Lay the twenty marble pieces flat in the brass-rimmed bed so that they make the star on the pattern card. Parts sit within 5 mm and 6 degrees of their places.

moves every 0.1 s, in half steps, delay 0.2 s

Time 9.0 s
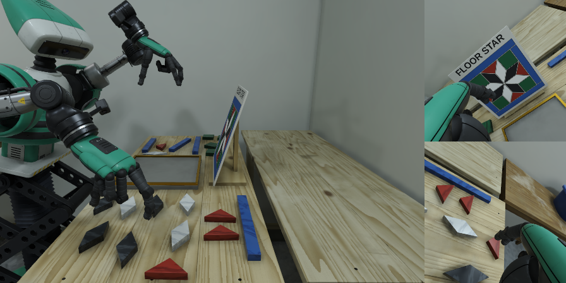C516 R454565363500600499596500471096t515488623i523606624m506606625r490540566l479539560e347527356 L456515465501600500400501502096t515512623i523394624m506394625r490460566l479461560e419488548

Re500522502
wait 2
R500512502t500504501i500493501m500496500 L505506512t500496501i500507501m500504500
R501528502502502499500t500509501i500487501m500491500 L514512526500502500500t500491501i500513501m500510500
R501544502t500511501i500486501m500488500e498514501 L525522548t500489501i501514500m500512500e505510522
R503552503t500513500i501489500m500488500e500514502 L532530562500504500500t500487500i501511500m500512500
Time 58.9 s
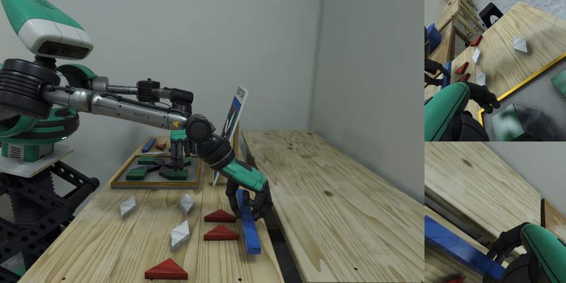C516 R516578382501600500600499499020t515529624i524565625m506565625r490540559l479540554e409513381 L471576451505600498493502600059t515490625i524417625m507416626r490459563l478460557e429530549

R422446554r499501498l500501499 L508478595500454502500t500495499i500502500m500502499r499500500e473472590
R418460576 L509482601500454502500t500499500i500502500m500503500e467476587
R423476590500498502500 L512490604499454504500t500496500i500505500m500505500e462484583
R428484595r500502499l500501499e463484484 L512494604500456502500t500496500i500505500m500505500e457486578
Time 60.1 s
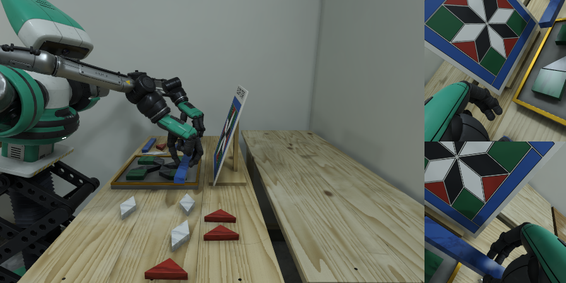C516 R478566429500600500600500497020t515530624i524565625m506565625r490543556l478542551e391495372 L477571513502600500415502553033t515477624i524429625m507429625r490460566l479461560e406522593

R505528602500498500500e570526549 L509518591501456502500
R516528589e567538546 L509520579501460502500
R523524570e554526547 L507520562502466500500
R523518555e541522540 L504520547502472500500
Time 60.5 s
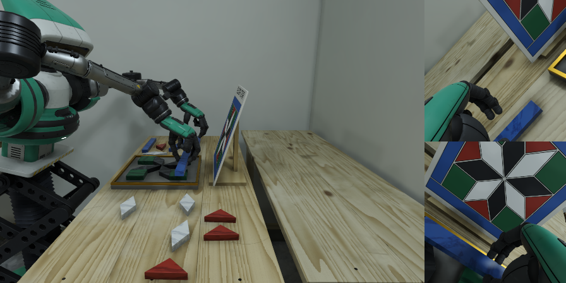C516 R476571451500600499600500498020t515530624i524565625m506565625r490543556l478542551e403494383 L479574533501600500403501523035t515478624i524428625m507428625r490460566l478461560e397522600

R521512538e530526526 L502516532502478500500
R518510525e523528516 L501514519500484500500
R513506514e514522508 L500510508500492500500
R509500506e508514502 L501506504
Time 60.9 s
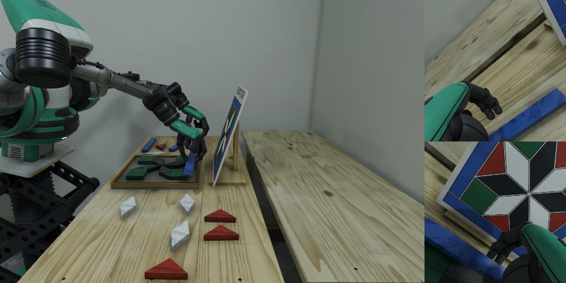C516 R481575462500600500600500498020t515530624i524565625m506565625r490543556l478542551e413500392 L480578542500600501400500504035t515478624i524428625m507428625r490460566l478461560e394523602

R503498505e504510501 L500504502
hold
R501498502
hold
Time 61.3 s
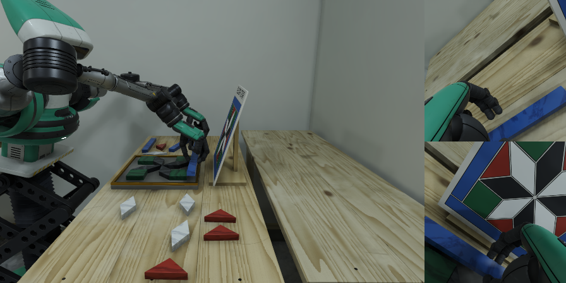C516 R483576464500600500600500498020t515530624i524565625m506565625r490543556l478542551e415503393 L480580542500600501400500502035t515478624i524428625m507428625r490460566l478461560e394524602

hold
hold
R499498498504500499500 L497502503
R499500498509498498500 L499506506
R499502498507498498500 L499512506
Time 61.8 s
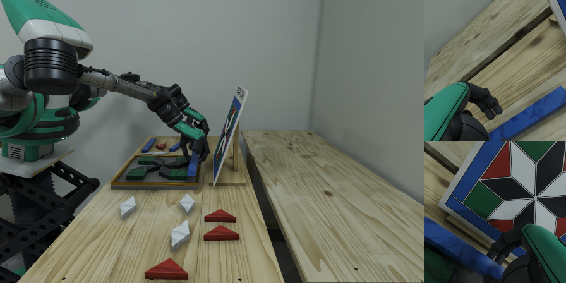C516 R483577464500600500600500498020t515530624i524565625m506565625r490543556l478542551e415504393 L480580542500600501400500502035t515478624i524428625m507428625r490460566l478461560e394524602

R499502498 L500516502
R498508501 L498520500
R498512501 L498522500
R494510499 L498518500
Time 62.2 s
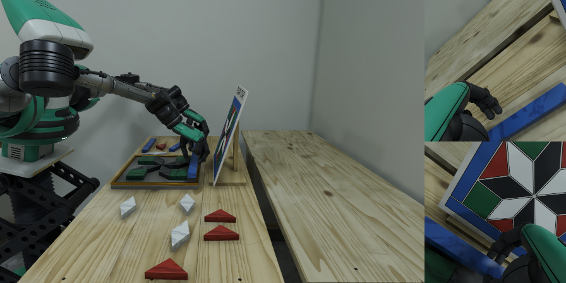C516 R483577463501600504600499499020t515530624i524565625m506565625r490543556l478542551e414504391 L480582543500600501400500502035t515478624i524428625m507428625r490460566l478461560e393525603

R491502496 L500512500
R492500498496500499500 L500506500
R498502501494500500500
R500504506t501513497i499493498m500492497
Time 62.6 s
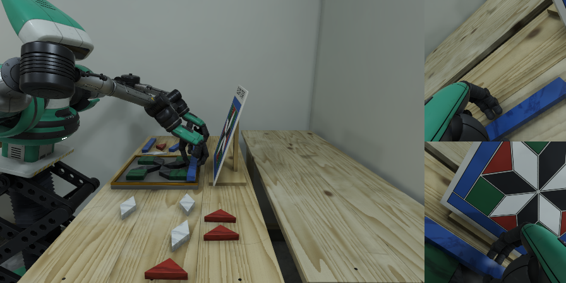C516 R482579463501600504600499499020t515530624i524565625m506565625r490543556l478542551e414505391 L480586543500600501400500502035t515478624i524428625m507428625r490460566l478461560e393526603

R502502507
R503502503502500499500
R500502498506500500500
R499502498
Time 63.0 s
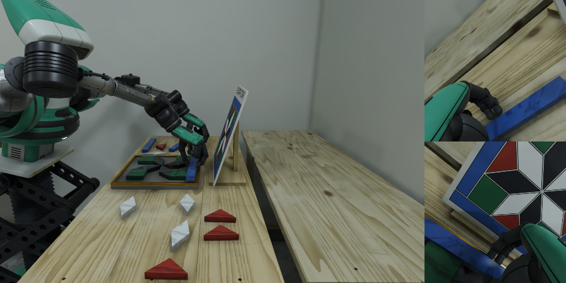C516 R482580464501600501600499499020t515529624i524565625m507564625r490543556l478542551e415505393 L480586543500600501400500502035t515478624i524428625m507428625r490460566l478461560e393526603

R499500498
hold
R500498498
hold
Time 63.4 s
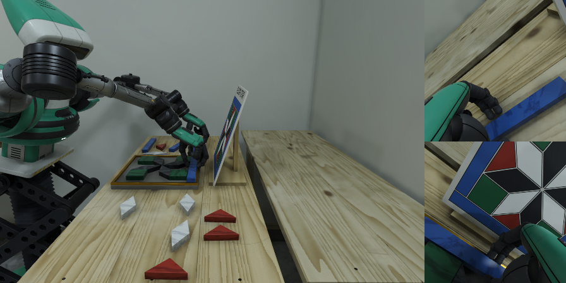C516 R482581464501600504600499499020t515529624i523564625m507564625r490543556l478542551e415506392 L480586543500600501400500502035t515478624i524428625m507428625r490460566l478461560e393526603

Rt501510498i499495499m499495498 Lt500497500i500502500m500503500
R498498500t500503499i500498499m500498499 Lt500492500i500508500m500508500
Rt500499500i500501500m500501500 Lt500498500i500501500m500501500
Rt500499500i500501500 Lt500494498i500503499m500502499r500500499l501500499
